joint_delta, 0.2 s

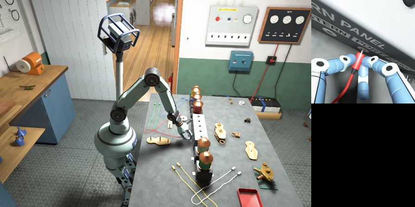R joints -4 29 126 24 -15 68, 525 10 48, 56 -7 -82, -2 -100 7, 6, tips 0 -22 145, 6 1 147, -4 2 146. Torso joints 309. Base. Camera 352 -1206 1196, -7 82 -57, 100 9 1

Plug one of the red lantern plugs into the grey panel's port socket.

R500503494504502496514t500520490i471485476m526485478 B500500500
